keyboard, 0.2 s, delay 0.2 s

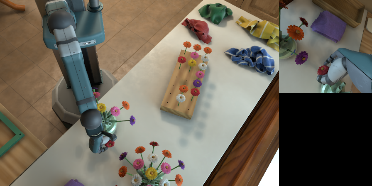R -102 1043 346, 51 81 29, -61 57 -55, 24, tips 15 19 124, 15 72 125, 6 44 67. Base. Camera 1177, 2 87 50, 100 -3 0

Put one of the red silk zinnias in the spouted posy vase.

> f1 w1 x3 thumb 0 -4 1 index 0 4 0
